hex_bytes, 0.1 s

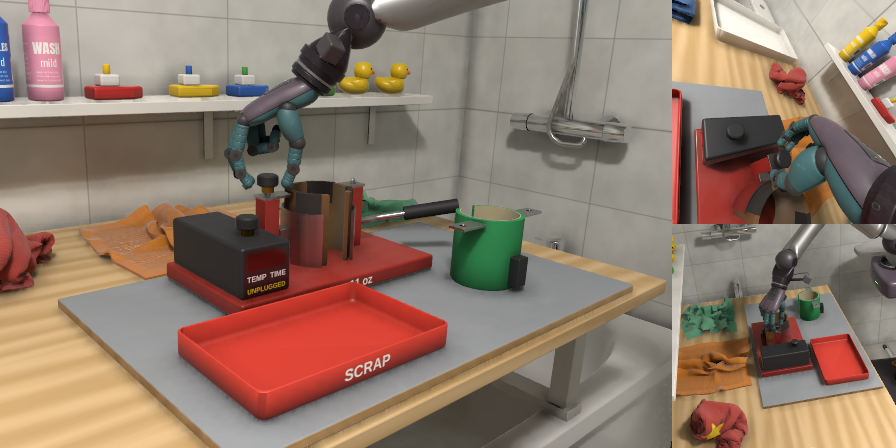R -85 166 826, 2 100 0, -100 2 4, 36, tips 15 21 124, 24 72 125, 6 73 125, -10 40 64, -22 39 58. Camera 324, 1 26 96, 100 -4 0

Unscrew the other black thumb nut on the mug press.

7FF8008008047FEA209FE800800800800800800800800800800800800800800800
